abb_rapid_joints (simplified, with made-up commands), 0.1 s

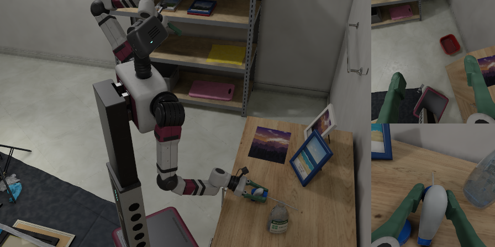R joints -17 12 81 -86 -37 -68, 379 -439 908, 69 -68 -25, -70 -71 0, 32. L joints 43 132 128 -64 81 87, 301 297 1358, 57 22 -80, 65 -71 27, 100. Torso joints 872. Camera -368 -1284 2242, 32 69 -65, 89 -45 -3
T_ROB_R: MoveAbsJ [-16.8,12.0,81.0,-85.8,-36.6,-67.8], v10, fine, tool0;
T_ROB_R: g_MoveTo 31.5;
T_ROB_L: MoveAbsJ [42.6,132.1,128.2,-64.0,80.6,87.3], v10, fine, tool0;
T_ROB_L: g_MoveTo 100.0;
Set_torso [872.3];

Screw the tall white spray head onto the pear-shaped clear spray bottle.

T_ROB_R: MoveAbsJ [-16.8,12.4,80.6,-85.9,-36.5,-67.3], v20, fine, tool0;
T_ROB_R: g_MoveTo 0.0;
T_ROB_L: MoveAbsJ [42.5,132.4,128.2,-63.9,80.3,87.2], v20, fine, tool0;
